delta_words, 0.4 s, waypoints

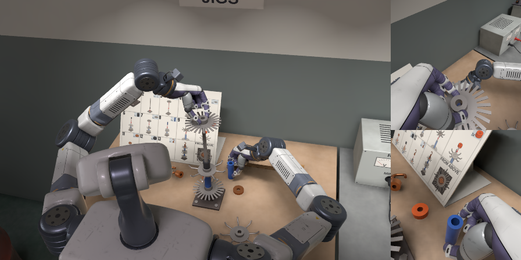R 59 1037 1030, -45 88 -14, -31 0 95, 19, tips 15 23 124, 15 70 125, 6 44 74, -10 40 66, -21 39 60. L -32 703 931, 34 89 -31, -64 -2 -77, 13, tips 15 -27 124, 15 -65 125, 7 -45 62, -10 -43 56, -22 -42 51. Base. Camera 1075, -5 63 78, 100 8 0

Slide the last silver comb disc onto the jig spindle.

R left 1 down 2 away 1 tipaway 0 open 1t500500500i500500500m500500500r500500500l500500500 L down 110 away 1 tipaway 0 close 13t501486496i502514496m500500500r500500500l500500500 B500500500
